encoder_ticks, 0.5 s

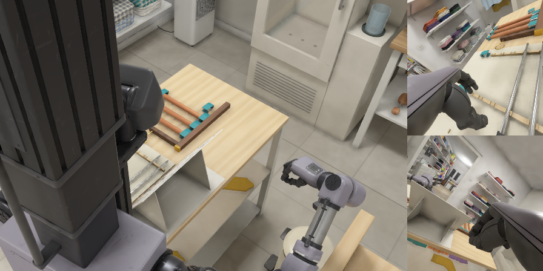R joints 39 27 88 87 -90 -49, 600 -250 1142, 17 47 -87, 30 81 50, 0, tips 14 40 124, 21 50 125, 5 50 124, -12 41 60, -27 39 55. L joints -4 7 105 -20 -73 49, 444 379 880, 5 0 -100, -71 -71 -3, 59, tips 15 -10 124, 24 -83 126, 5 -83 125, -11 -40 66, -27 -38 59. Torso joints 533. Base. Camera -303 -390 2231, 62 30 -73, 48 -87 5
2493,2356,3049,3034,1025,1492,0,14,40,124,21,50,125,5,50,124,-12,41,60,-27,39,55,2001,2133,3247,1824,1220,2608,59,15,-10,124,24,-83,126,5,-83,125,-11,-40,66,-27,-38,59,533,0,0,2048

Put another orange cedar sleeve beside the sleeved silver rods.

2492,2357,3050,3035,1025,1492,0,16,44,123,21,49,124,5,49,125,-12,41,60,-27,39,55,2001,2132,3246,1823,1219,2607,59,15,-9,124,23,-83,126,5,-83,125,-11,-40,65,-27,-38,59,533,-7,-4,2054
